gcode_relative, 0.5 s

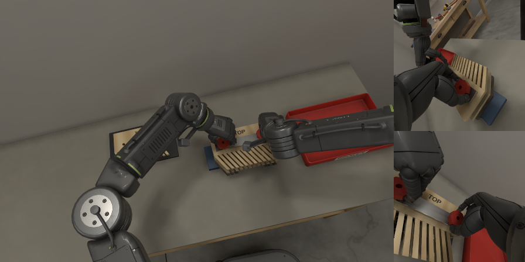R 542 -63 120, 0 0 -100, 99 -16 0, 17, tips 12 19 104, 16 60 105, 5 36 60, -8 34 53, -18 33 49. L 539 57 119, 0 1 -100, 31 95 1, 17, tips 13 -18 104, 12 -60 105, 5 -36 60, -8 -34 53, -18 -33 48. Base. Camera 253 107 814, 44 3 -90, -17 -98 -11

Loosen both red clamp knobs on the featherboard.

T1 G91 G1 X0.2 Y-0.3 Z-0.1 A-0.1 B0.5 C50.8 S2.0
T1 M100 (thumb) 1.1 -14.4 8.2
T1 M100 (index) -2.8 12.4 7.8
T1 M100 (middle) 0.0 -0.1 -4.1
T1 M100 (ring) 0.1 0.0 -2.7
T1 M100 (little) 0.1 0.1 -2.8
T2 G91 G1 X-0.6 Y0.6 Z0.1 A0.0 B0.1 C50.2 S2.3
T2 M100 (thumb) -2.2 18.1 8.2
T2 M100 (index) -3.1 -17.5 8.8
T2 M100 (middle) 0.0 0.0 -4.1
T2 M100 (ring) 0.1 0.3 -2.5
T2 M100 (little) 0.2 0.0 -3.5
